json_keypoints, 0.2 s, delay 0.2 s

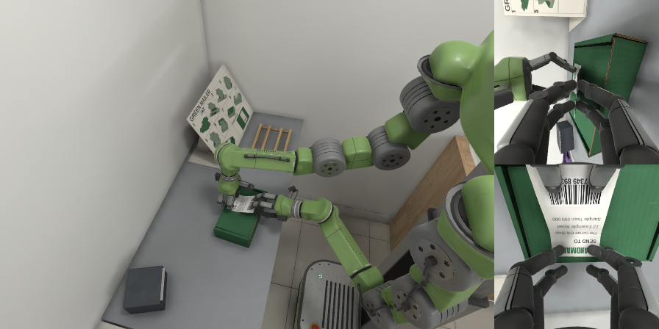R 595 -85 79, 5 -1 -100, 8 100 0, 33, tips 19 -25 145, 18 24 145, -18 23 146, -18 -23 146. L 490 -75 97, 92 -13 -37, -38 -4 -93, 0, tips 18 8 148, 18 -7 148, -18 -10 146, -18 6 147. Base. Camera 364 491 1016, 17 -62 -77, -97 -26 -1
{"right": {"points": [589.2, -84.3, 199.3, 592.9, -111.6, 79.5, 597.4, -58.8, 79.3], "thumb": [19.0, -25.0, 145.4], "index": [18.4, 23.9, 144.9], "middle": [-18.4, 23.2, 146.2], "ring": [-18.4, -23.3, 146.4]}, "left": {"points": [380.0, -60.0, 141.3, 486.7, -75.6, 87.8, 494.2, -74.9, 106.3], "thumb": [18.4, 7.8, 147.6], "index": [18.4, -7.4, 147.6], "middle": [-18.4, -9.9, 146.4], "ring": [-18.4, 5.9, 147.4]}, "base": [0.0, 0.0, 0.000]}

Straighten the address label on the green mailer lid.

{"right": {"points": [586.9, -85.4, 183.0, 590.5, -114.7, 63.0, 595.6, -56.1, 63.3], "thumb": [18.0, -27.0, 147.2], "index": [18.4, 27.9, 147.9], "middle": [-18.4, 26.3, 146.5], "ring": [-18.4, -26.3, 146.7]}, "left": {"points": [380.8, -59.1, 145.6, 483.8, -76.0, 83.4, 498.4, -74.6, 119.2], "thumb": [18.4, 19.7, 145.7], "index": [18.4, -18.8, 146.7], "middle": [-18.4, -21.3, 146.5], "ring": [-18.4, 19.8, 145.6]}, "base": [0.0, -0.1, 0.000]}
